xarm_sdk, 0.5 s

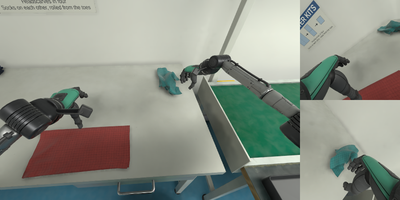R 659 -262 851, 4 2 -100, 90 43 5, 40, tips 14 19 124, 21 74 126, 4 75 125, -13 75 122, -27 77 109. L 456 201 937, 26 0 -96, -96 -1 -26, 96, tips 15 13 123, 21 -106 124, 4 -106 125, -12 -107 122, -28 -104 103. Base. Head -6 41. Camera 127 -8 1319, 68 -7 -73, -10 -100 1
right.set_servo_cartesian([659.2, -262.2, 850.9, 177.2, -0.1, 115.6])
right.set_gripper_position(354)
right.move_thumb(14.5, 19.4, 124.2)
right.move_index(21.0, 74.0, 125.7)
right.move_middle(4.0, 74.7, 125.4)
right.move_ring(-12.7, 74.9, 122.1)
right.move_little(-27.3, 77.0, 109.3)
left.set_servo_cartesian([456.2, 200.6, 936.9, -164.7, -0.4, -89.4])
left.set_gripper_position(850)
left.move_thumb(15.1, 12.7, 122.9)
left.move_index(20.8, -105.7, 124.2)
left.move_middle(4.0, -105.8, 125.3)
left.move_ring(-12.3, -106.8, 121.8)
left.move_little(-27.5, -103.8, 102.5)
base.move(0.0, 0.0, 0.0)
head.move(-5.7, 41.2)

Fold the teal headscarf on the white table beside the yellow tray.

right.set_servo_cartesian([667.2, -250.7, 842.0, 166.1, -0.1, 115.4])
right.set_gripper_position(231)
right.move_thumb(15.7, 31.5, 122.0)
right.move_index(21.0, 65.8, 123.9)
right.move_middle(4.0, 70.5, 124.1)
right.move_ring(-12.7, 71.9, 122.1)
right.move_little(-27.3, 74.0, 109.3)
left.set_servo_cartesian([456.2, 200.7, 937.1, -164.8, -0.4, -89.4])
left.move_thumb(14.9, 12.1, 123.0)
left.move_index(20.9, -105.8, 124.3)
left.move_middle(4.0, -106.0, 125.3)
left.move_ring(-12.3, -107.0, 121.7)
left.move_little(-27.6, -104.8, 102.3)
base.move(-0.1, 0.1, 0.0)
head.move(-5.6, 41.4)
